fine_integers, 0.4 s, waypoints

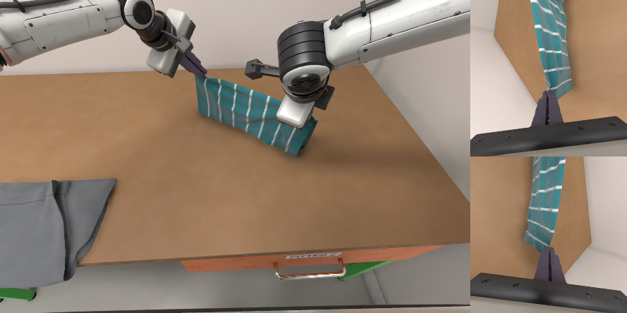R 537 -178 973, 50 -33 -80, 67 -44 60, 3. L 710 86 974, 51 -33 -80, -67 44 -60, 3. Base. Head -1 53. Camera 144 -1 1321, 61 -1 -80, -2 -100 0
53691,-17810,97318,22443,12008,3990,265,71044,8555,97449,-12922,23936,-7983,294,0,0,0,-190,9198

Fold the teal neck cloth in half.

51462,-16344,94599,22145,11836,4250,539,68739,10018,94769,-12802,23677,-8400,496,-1,-1,2,-192,9195
